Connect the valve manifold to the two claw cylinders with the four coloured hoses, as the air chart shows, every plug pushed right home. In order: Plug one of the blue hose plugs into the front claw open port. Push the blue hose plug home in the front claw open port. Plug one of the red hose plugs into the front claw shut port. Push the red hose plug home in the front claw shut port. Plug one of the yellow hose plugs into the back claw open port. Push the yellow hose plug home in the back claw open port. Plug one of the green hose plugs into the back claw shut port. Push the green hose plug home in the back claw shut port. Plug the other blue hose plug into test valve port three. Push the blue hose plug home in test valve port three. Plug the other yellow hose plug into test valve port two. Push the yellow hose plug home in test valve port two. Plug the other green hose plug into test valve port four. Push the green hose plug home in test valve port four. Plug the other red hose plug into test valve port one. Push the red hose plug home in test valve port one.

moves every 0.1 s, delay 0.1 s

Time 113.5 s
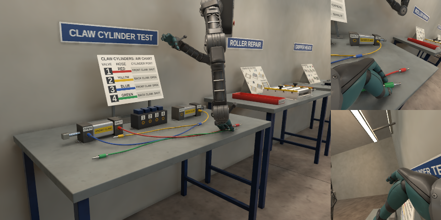C512 R510481688511542410429440464096t515488623i521606624m504606625r487607622e595511777 L591601587564571529542500409008t516469624i515437626m507456574r490460566e564487580

Lt499496500i501507500
Lt500495499i501507498
Lt501483494i503517493m500500497r500500498
L500499500t502473488i505526487r500500497
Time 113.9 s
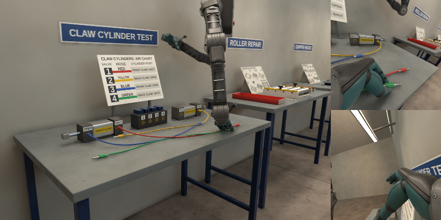C512 R510480688511542410429440464096t515488623i521606624m504606625r487607622e595511777 L591601587564571529542500409004t516468625i516442626m507456574r490460565e564487580

L500492500500497500500t501480493i503517493m500500497
L498484500499494499500t502486495i502512495m500500497r500500497
L495477501498490498500m500500497r500500497
L492473505498487498500m500500497
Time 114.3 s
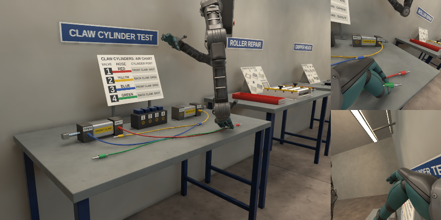C512 R510480688511542410429440464096t515488623i521606624m504606625r487607622e595511777 L590596587563571532547498412003t515467624i516442625m507456570r490460562e563482576

L489473508498484498500m500500497r500500497
L487476510498483498500t502484494i502516494m500500497
L486480511498482498500t503481493i503519492m500500497r500499497
L485483512499482498500t502487496i502513496m500500497
